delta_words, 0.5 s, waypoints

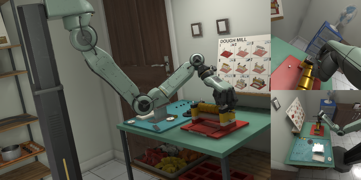R 368 420 1336, 5 100 -2, 54 -4 -84, 8, tips 22 36 129, 24 72 131, 8 54 76, -13 52 67. Base. Camera 1300, -3 20 98, 99 16 0

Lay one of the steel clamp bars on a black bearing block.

R down 1 open 3t500497500i499502500m500500500r500500500 B500500500
